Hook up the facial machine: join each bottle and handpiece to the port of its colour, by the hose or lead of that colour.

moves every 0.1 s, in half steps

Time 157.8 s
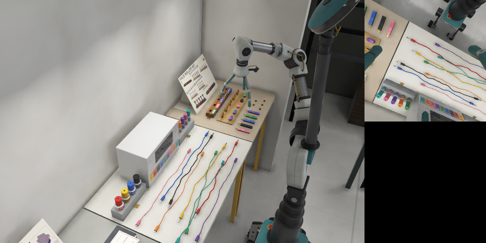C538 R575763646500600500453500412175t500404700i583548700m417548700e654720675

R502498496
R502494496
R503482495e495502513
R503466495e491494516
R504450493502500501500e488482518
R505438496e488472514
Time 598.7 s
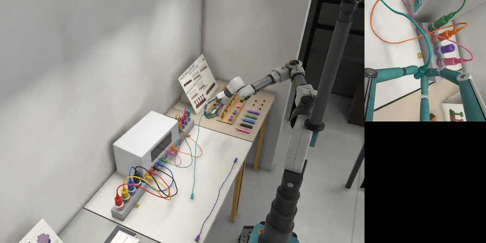C538 R535820685440579508473471592006t500479698i504501699m497500699e667751699

R475464600475528534500
R464472592477526535500e523508499
R450480584477526535500
R437490575477528535500
R426498565477528533500
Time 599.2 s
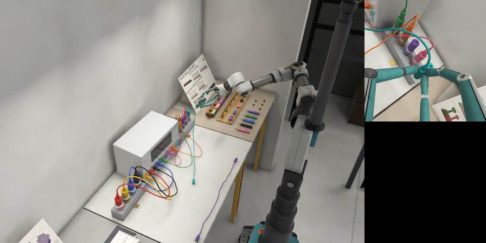C538 R526814704424565508497484599006t500479698i504501699m497500699e672753699

R424506552478524532500
R425508542480520528500
R436510529483518523500t500523493i467482481m533482481
R450508521488514518500t500520494i471484484m530484484
R468504512
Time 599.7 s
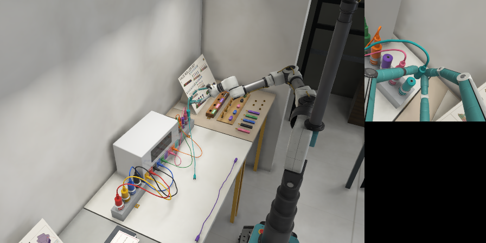C538 R512815713416552512513498599006t500479698i504501699m497500699e663760699

hold
R496498500498502504500
hold
hold
hold
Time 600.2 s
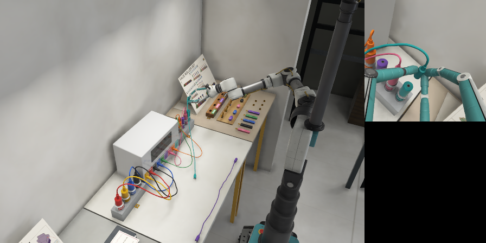C538 R509815714414550512515501599006t500479698i504501699m497500699e661762699

R498522495504500497500
R497544494505500496500
R498554492
R498546495e488518498
R502532496e496512498
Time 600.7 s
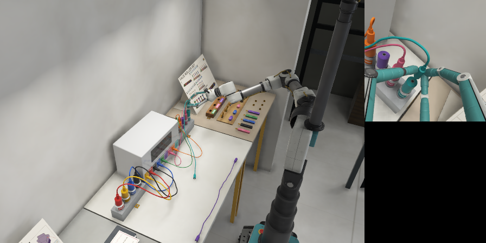C538 R509823714415551513515498599006t500479698i504501699m497500699e660766699

R502522496
R502516496
R500514496
R500512496500506500500
R501512494500512500500
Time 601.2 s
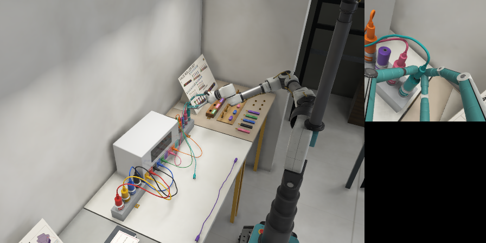C538 R509827714415551514516498599006t500479698i504501699m497500699e659767698

R503514495500514500500t500521493i469483482m531483482e498532495
R502516496500514500500t500525491i465481479m534481479e501532494
Rt500528490i461479476m537479476e498528495
R501512498501506498500t500529489i459479474m539478474
hold
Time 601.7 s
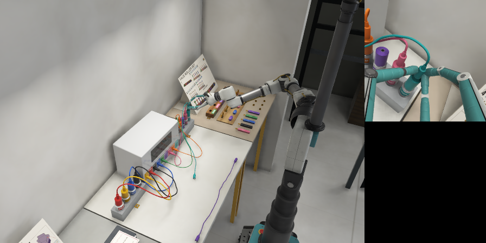C538 R509828714416551520523499597005t500480697i505501699m498500699e659772698

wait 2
Rm538478475
R502510501
R501514503499496497500
R502518505499488497500
R501522507499478497500
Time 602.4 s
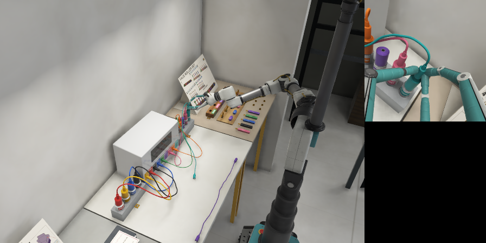C538 R509828714416551519521499598005t500480697i505501699m498501699e659772698

R501524507499470497500
R501526507500470496500
R500526509502474496500
R501520503501494498500i458478474
R504520497502514496500
